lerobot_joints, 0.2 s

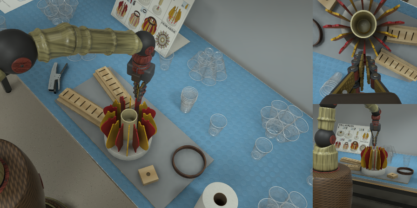R joints -8 6 54 56 0 63 148, 656 90 1069, -1 -1 -100, -65 76 0, 3. Torso joints 273. Base. Camera 293 -598 2096, 32 49 -81, 90 -44 9
{"j1.pos": -8.2, "j2.pos": 6.4, "j3.pos": 54.2, "j4.pos": 56.3, "j5.pos": -0.3, "j6.pos": 63.2, "j7.pos": 147.8, "grip.pos": 2, "t1.pos": 272.6, "forward.pos": 0.0, "left.pos": 0.0, "turn_left.pos": 0.0}

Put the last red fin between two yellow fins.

{"j1.pos": -8.2, "j2.pos": 6.5, "j3.pos": 54.5, "j4.pos": 56.5, "j5.pos": -0.3, "j6.pos": 62.5, "j7.pos": 147.8, "grip.pos": 0, "t1.pos": 272.6, "forward.pos": 0.0, "left.pos": 0.0, "turn_left.pos": 0.0}
